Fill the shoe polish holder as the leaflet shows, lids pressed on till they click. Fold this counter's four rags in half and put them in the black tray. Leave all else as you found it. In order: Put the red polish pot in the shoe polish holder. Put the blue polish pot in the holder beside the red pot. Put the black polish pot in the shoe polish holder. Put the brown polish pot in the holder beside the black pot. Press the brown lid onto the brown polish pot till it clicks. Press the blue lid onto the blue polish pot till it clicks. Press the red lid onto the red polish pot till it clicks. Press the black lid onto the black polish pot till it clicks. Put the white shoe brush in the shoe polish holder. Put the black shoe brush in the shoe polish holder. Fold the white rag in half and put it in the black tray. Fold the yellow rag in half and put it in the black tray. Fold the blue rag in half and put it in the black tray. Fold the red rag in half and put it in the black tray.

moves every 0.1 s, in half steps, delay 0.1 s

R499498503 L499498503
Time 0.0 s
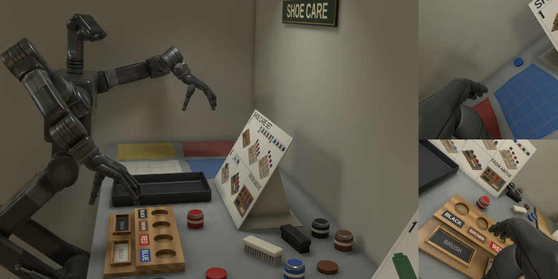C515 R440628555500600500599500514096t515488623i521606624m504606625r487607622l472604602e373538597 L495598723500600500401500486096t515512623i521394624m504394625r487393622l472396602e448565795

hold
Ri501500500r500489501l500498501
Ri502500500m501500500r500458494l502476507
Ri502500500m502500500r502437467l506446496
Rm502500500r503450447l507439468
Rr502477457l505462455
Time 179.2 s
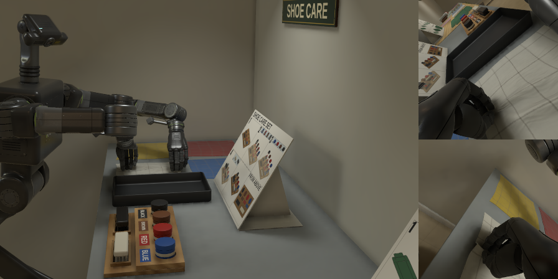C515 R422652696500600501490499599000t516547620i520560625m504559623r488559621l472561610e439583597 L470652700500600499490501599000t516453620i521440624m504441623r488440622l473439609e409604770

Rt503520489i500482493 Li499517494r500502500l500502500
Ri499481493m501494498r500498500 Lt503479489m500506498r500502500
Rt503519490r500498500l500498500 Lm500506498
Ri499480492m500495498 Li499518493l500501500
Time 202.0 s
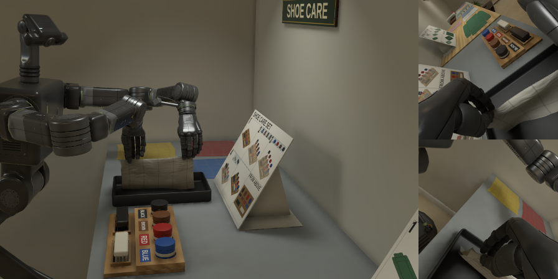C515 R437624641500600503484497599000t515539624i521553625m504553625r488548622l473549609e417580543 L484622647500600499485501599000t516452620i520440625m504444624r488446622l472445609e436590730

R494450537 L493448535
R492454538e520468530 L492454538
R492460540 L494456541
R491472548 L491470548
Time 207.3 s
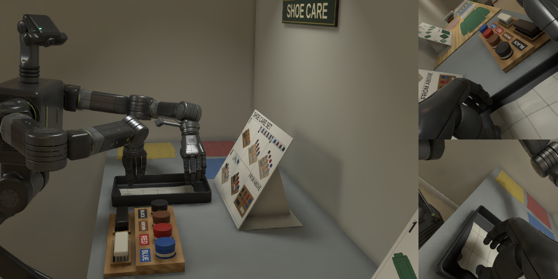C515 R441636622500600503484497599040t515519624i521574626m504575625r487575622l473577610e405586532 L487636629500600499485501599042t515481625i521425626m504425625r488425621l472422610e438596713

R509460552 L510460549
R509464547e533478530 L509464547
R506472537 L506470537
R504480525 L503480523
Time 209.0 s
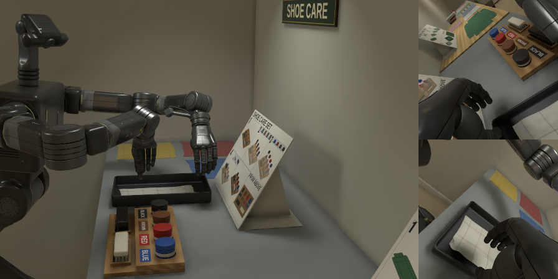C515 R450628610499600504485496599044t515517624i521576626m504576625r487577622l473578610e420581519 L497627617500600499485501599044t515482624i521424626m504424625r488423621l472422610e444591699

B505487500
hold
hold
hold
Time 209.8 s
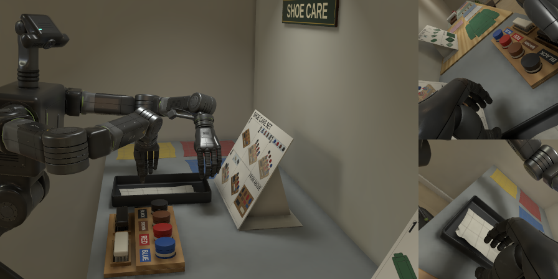C515 R452628604500600503485497599044t515517624i521576626m504576625r487577622l473578610e423581511 L499627611500600499485501599044t515482624i521424626m504424625r488423621l472422610e447591692

hold
hold
hold
L493498513
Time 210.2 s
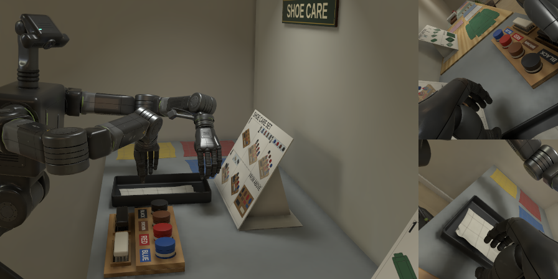C515 R452628604500600503485497599044t515517624i521576626m504576625r487577622l473578610e423581511 L499627611500600499485501599044t515482624i521424626m504424625r488423621l472422610e447591692

L486498530
L477496559
L468496582
L465496597
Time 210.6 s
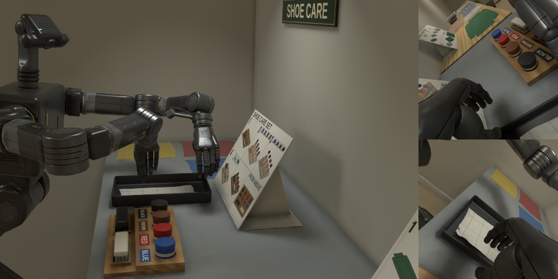C515 R452628604500600504485496599044t515517624i521576626m504576625r487577622l473578610e423581511 L497627616500600499485501599044t515482624i521424626m504424625r488423621l472422610e446592698

L459498600e465508594
L460498602e460506593
L459498600498502501500e454504589
L460496602
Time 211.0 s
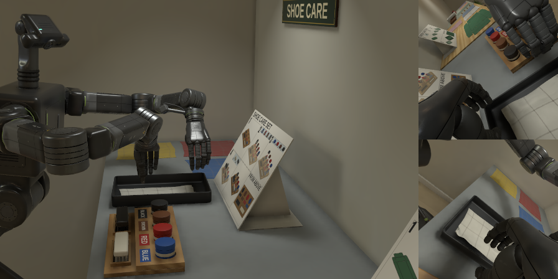C515 R452628604500600503485497599044t515517624i521576626m504576625r487577622l473578610e423581511 L490627635501600499485501599044t515482624i521424626m504424625r488423621l472422610e439594717

L459496600
L460498602
L460498602
L461498599
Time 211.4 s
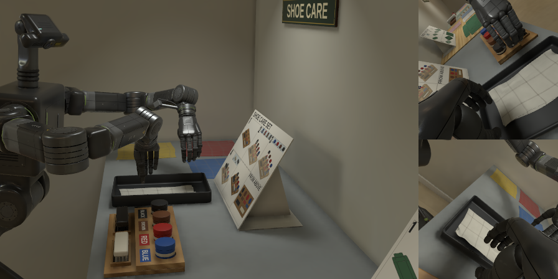C515 R452628604500600503485497599044t515517624i521576626m504576625r487577622l473578610e423581511 L483627655500600498486502599044t515482624i521424626m504424625r488423621l472422610e428595733

L461498599
L459498600500502500500e432490560
L457500601
L454504598
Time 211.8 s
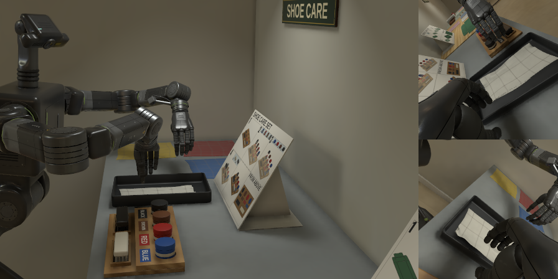C515 R452628604500600503485497599044t515517624i521576626m504576625r487577622l473578610e423581511 L475627674500600498486502599044t515482624i521424626m504424625r488423621l472422610e416595745

L452508595
L451512593
L450514591
L448514592
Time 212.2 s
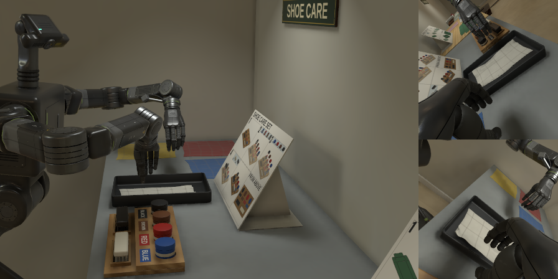C515 R452628604500600503485497599044t515517624i521576626m504576625r487577622l473578610e423581511 L467628693501600498486502599044t515482624i521424626m504424625r488423621l472422610e400593755

L448514592
L448514592
L448514592
L448512592
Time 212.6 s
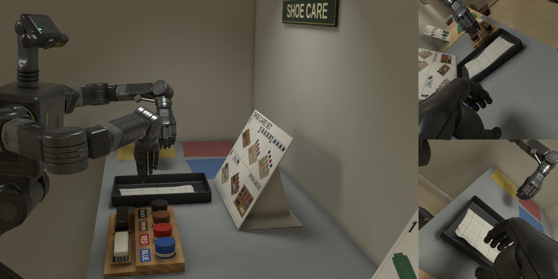C515 R452628604500600503485497599044t515517624i521576626m504576625r487577622l473578610e423581511 L457632711501600498486502599044t515482624i521424626m504424625r488423621l472422610e385590761

L448512592
L450514591
L448518592
L453526587
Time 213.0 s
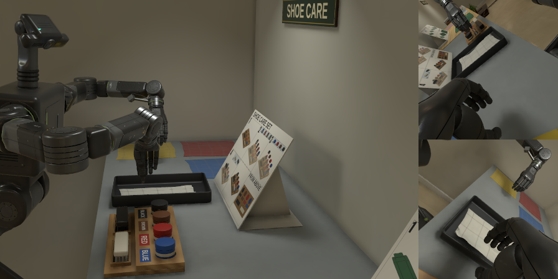C515 R452628604500600503485497599044t515517624i521576626m504576625r487577622l473578610e423581511 L447635729501600498486502599044t515482624i521424626m504424625r488423621l472422610e372584763

L457538583
L463550573
L471558562
L482552539
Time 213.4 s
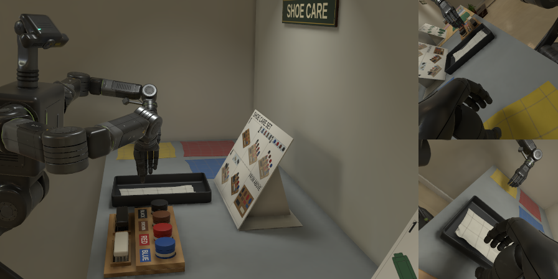C515 R452628604500600503485497599044t515517624i521576626m504576625r487577622l473578610e423581511 L439642746500600497486503599044t515482624i521424626m504424625r488423621l472422610e365580764

L491540518
L496522502
L499512498
L501506497
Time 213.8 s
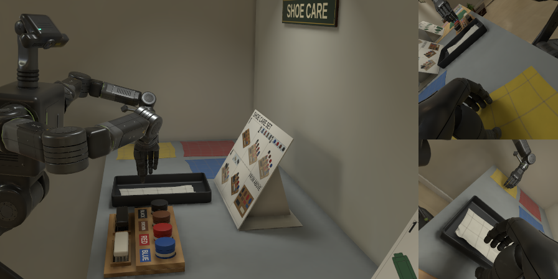C515 R452628604500600503485497599044t515517624i521576626m504576625r487577622l473578610e423581511 L437650752500600498486502599044t515482624i521424626m504424625r488423621l472422610e366581764

L499506498
L499506498
L499504498
hold
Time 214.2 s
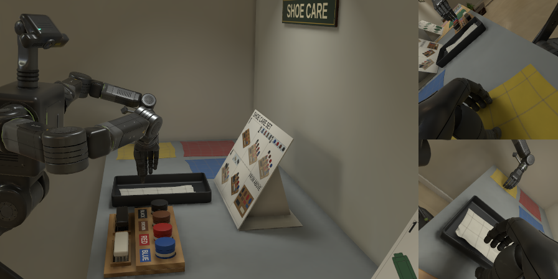C515 R452628604500600503485497599044t515517624i521576626m504576625r487577622l473578610e423581511 L437652752500600498486502599044t515482624i521424626m504424625r488423621l472422610e366581764

hold
L500502491
L502502483
L506502468
L508502455
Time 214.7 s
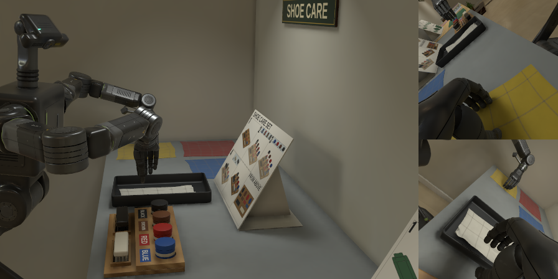C515 R452628604500600503485497599044t515517624i521576626m504576625r487577622l473578610e423581511 L437652751500600498486502599047t515485624i521424626m504424625r488423621l472422610e366581764

L510502445t500494500
L511502443t500492500i500502500m500501500r500504500l500504500
L512502440t501487499i500504499m500502500r500506500l500506500
L511502443t501482498i500506499m500503500
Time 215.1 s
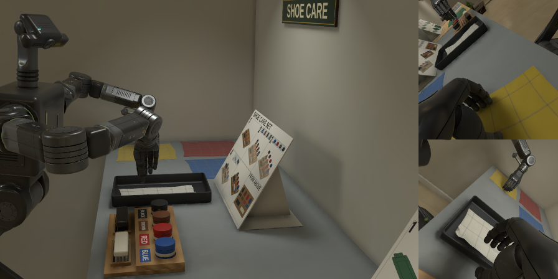C515 R452628604500600503484497599044t515517624i521576626m504576625r487577622l473578610e423581511 L439652741500600499486501599049t515489625i521426625m504425625r488425621l472424610e367581764

L510502441t501481497i500506499m500503499r500503500
L510502441t501486499m500503500r500503500l500502500
L510500441t500494499i500502500r500504500l500504500
L511500443t500498500m500502500r500504500l500504500
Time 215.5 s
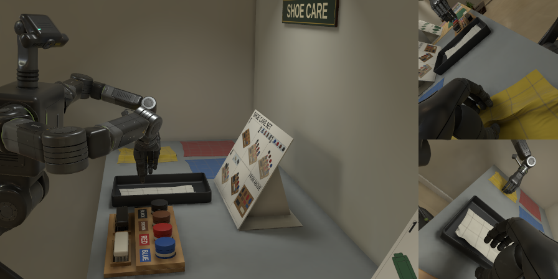C515 R452628604500600503485497599044t515517624i521576626m504576625r487577622l473578610e423581511 L440652732500600499486501599031t516476623i521432624m504428624r488430621l472428610e368583764

L511500443t500498500r500504500l500504500
L511500443t500499500m500501500
L511502443t500498500i500499501
L511502443t500497500
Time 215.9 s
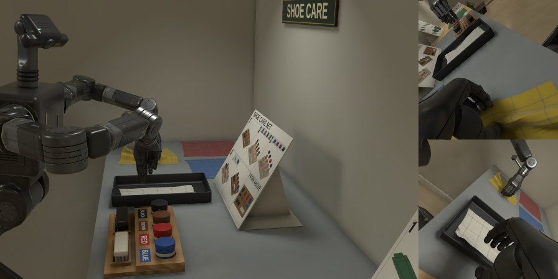C515 R452628604500600503485497599044t515517624i521576626m504576625r487577622l473578610e423581511 L442652722500600499486501599034t515480624i521433624m504430624r488435621l472432610e371585763

L510502441t499500500i500491501m500493501r500489500l501489500
L512502440t500498500i500492500
L512502440t500496500r500490500
L511502443t500492500l500497499e528510497
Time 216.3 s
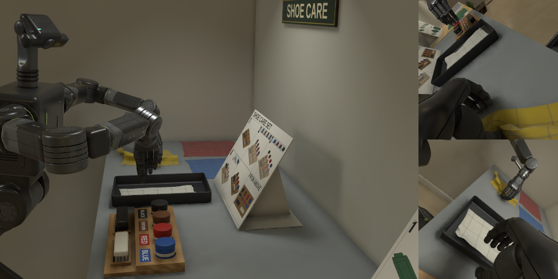C515 R452628604500600503484497599044t515517624i521576626m504576625r487577622l473578610e423581511 L444652713500600499486501599049t515489625i521426626m504425625r488427622l473424610e374588763

L511502443t500489499e527512495
L510502441t500486499e529516494
L508502442t500487499e532516492
L508502442t501488499e532516492
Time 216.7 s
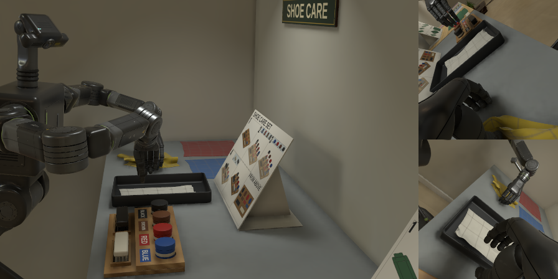C515 R452628604500600503485497599044t515517624i521576626m504576625r487577622l473578610e423581511 L447652701500600499486501599049t514487624i521424625m504423626r488423622l473421609e381591762

L510502441t501487499
L509502444t501489499
L509502444
L509502448
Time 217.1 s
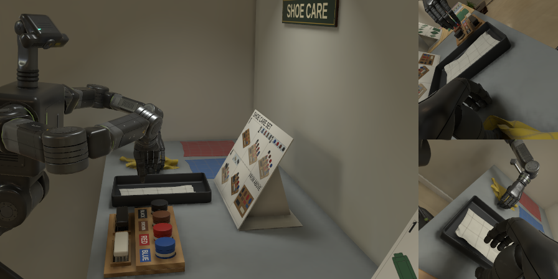C515 R452628604500600503484497599044t515517624i521576626m504576625r487577622l473578610e423581511 L448652692500600499486501599045t515484624i521424625m504423626r488423622l473421609e386593761

L508502458t501490499
L504502469
Lt501491499
hold
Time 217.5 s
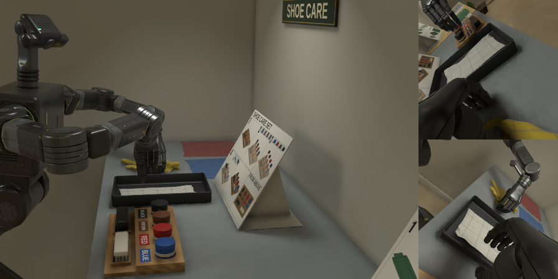C515 R452628604500600503484497599044t515517624i521576626m504576625r487577622l473578610e423581511 L450652685500600499486501599043t515481624i521424625m504423626r488423622l473421609e391596759

Lt501492499
Lt501493499
Lt501494499
L500498496
L498486496t501495499
L499468498
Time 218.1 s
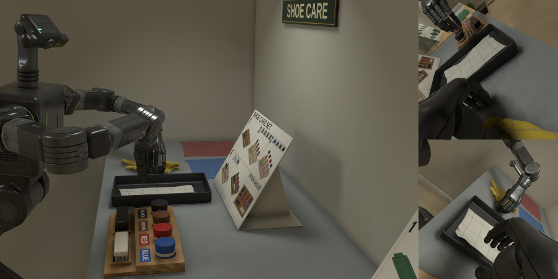C515 R452628604500600503485497599044t515517624i521576626m504576625r487577622l473578610e423581511 L450652684500600498486502599039t515478624i521424625m504423626r488423622l473421609e391596758

L503444505t500502500
L508434516t499506501
L521438532
L533448546
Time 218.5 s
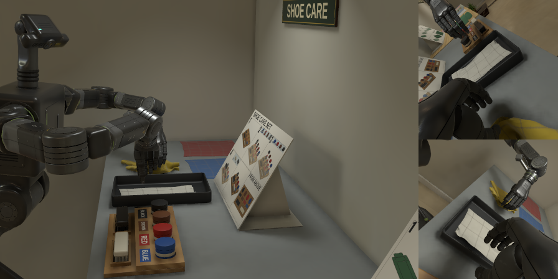C515 R452628604500600503485497599044t515517624i521576626m504576625r487577622l473578610e423581511 L451642686501600498486502599041t515480624i521424625m504423626r488423622l473421609e391594759

L541456558t500502500
L543460561
L546464564
L546470564
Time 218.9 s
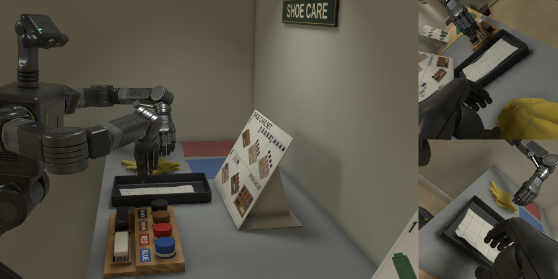C515 R452628604500600503485497599044t515517624i521576626m504576625r487577622l473578610e423581511 L461633699500600498486502599044t515483624i521424625m504423626r488423622l473421609e392592759

L547478566
L547484566
L546488564e530494489
L542490555
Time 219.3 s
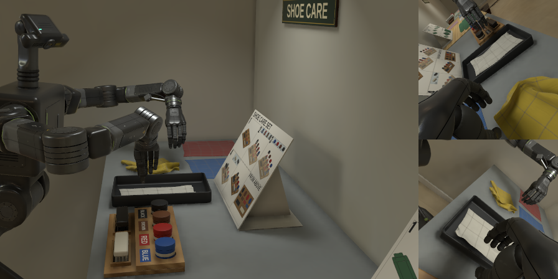C515 R452628604500600503485497599044t515517624i521576626m504576625r487577622l473578610e423581511 L470630712500600497486503599044t515483624i521424625m504423626r488423622l473421609e397592757

L530492541
L516494523
hold
hold
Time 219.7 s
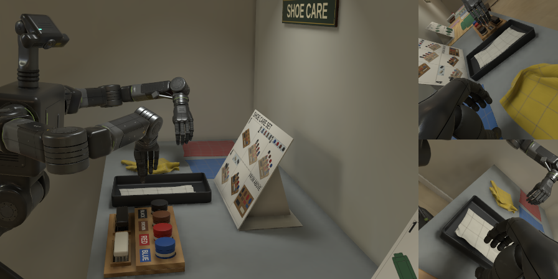C515 R452628604500600503485497599044t515517624i521576626m504576625r487577622l473578610e423581511 L475629718500600497486502599044t515483624i521424625m504423626r488423622l473421609e400592756

hold
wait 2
L500498496
hold
hold
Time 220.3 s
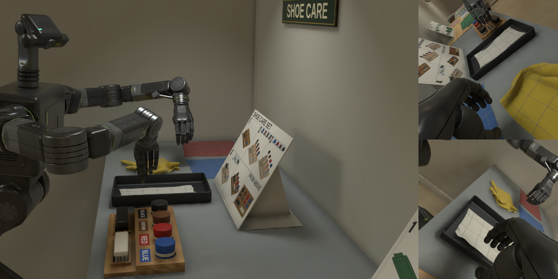C515 R452628604500600503485497599044t515517624i521576626m504576625r487577622l473578610e423581511 L475629717500600498486502599044t515483624i521424625m504423626r488423622l473421609e400592755

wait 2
L502496495 B500500501
L505496488500502500500 B499501504
L511496478500504500500 B499503508
L515498472500504500500 B498504511
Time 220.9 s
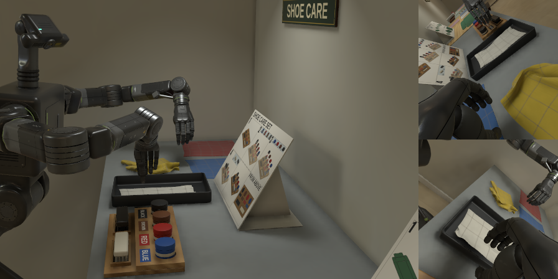C515 R452628605500600503484497599044t515517624i521576626m504576625r487577622l473578610e423581512 L475629717500600498486502599044t515483624i521424625m504423626r488423622l473421609e401592755

L521498467500506500500 B498505514
L525498460500506500500 B498505517
L527496452500508500500 B497506519
L532498448500508500500 B497506520
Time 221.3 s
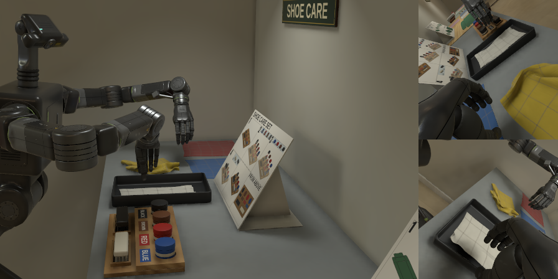C515 R452628611500600503480497598044t515517624i521576626m504576625r487577622l473578610e427581516 L475629718500600498486502599044t515483624i521424625m504423626r488423622l473421609e401593756

L534498444500510500500 B497507522
L536498443501510497500 B497507523
L538498442501510497500 B496508523
L535498441500510500500 B496508523
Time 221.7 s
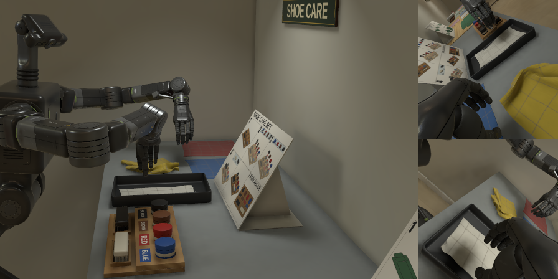C515 R452628620499600503473497596044t515517624i521576626m504576625r487577622l473578610e432581524 L475629718500600498486502599044t515483624i521424625m504423626r488423622l473421609e401594756

L533496442500510500500e550494465 B497507523
L532498448500508500500 B497506521
L531496450500508500500 B497506519
L528498454500508500500 B497506518
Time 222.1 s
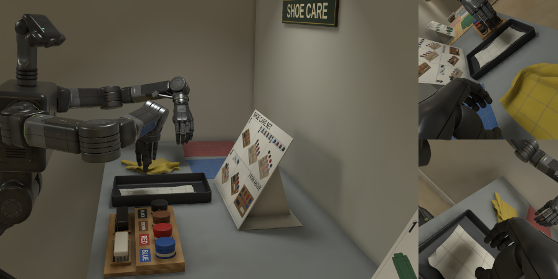C515 R450628629499600503467497594044t515517624i521576626m504576625r487577622l473578610e437581532 L475629718500600498486502599044t515483624i521424625m504423626r488423622l473421609e400593755

L524496463 B498505515
L518498470501504497500 B498504513
L512498476499504498500 B499503509
L507498483500504500500 B499502506
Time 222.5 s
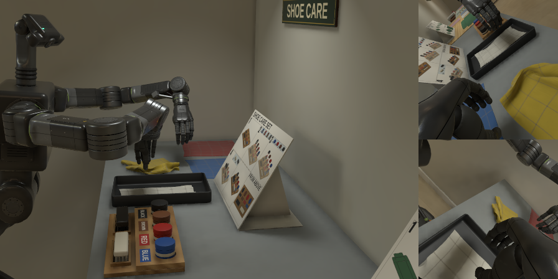C515 R449628636499600503463497593044t515517624i521576626m504576625r487577622l473578610e440581538 L475629718500600498485502599044t515483624i521424625m504423626r488423622l473421609e400594754

hold
hold
hold
hold
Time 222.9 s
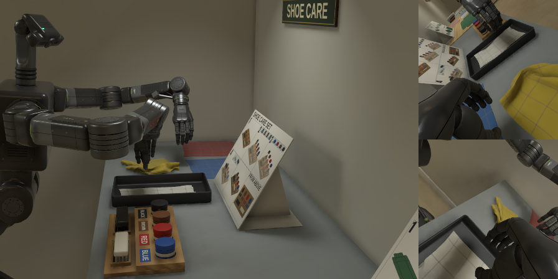C515 R449628636499600503463497593044t515517624i521576626m504576625r487577622l473578610e441581539 L475629718500600498486502599044t515483624i521424625m504423626r488423622l473421609e400594754

hold
R494498510500504500500 L496500502t500499500m500501500r500503500l500503500
R488498524500508500500 L493500504t501492499i500504499m500503499
R477500550500512500500 L488504506t500498500i500502500m500503500r500502500
R467500571500518500500 L485506510t500494500i500503500m500502500r500501500
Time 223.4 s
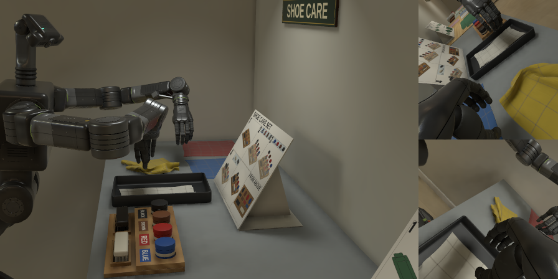C515 R448628638499600503465497594044t515517624i521576626m504576625r487577622l473578610e442581540 L474629718500600498486502599042t515481624i521425625m504424625r488425622l472424609e400594754

R461500585500522500500e532478567 L482508514t501487497i500507499m500504499
R461500590500524500500e531470574 L482508514t500499500i500501500m500501500
R461500590500524500500 L481508515t499505501
R460500588502526499500 L481508512t499509502i500496501m500498501
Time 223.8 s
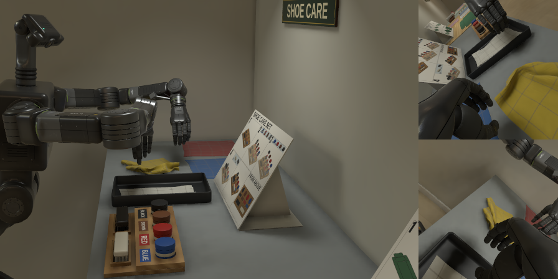C515 R442628653499600503478497597044t515517624i521576626m504576625r487577622l473578610e448577552 L472631720500600498486502599027t516471623i521430624m504428625r488426622l472424609e397595756

R460500588502526499500 L482508514m500499500
R460502588502526499500 L482508514
R463502589500524500500 L482508514
R465506590500524500500e508488606 L481508512
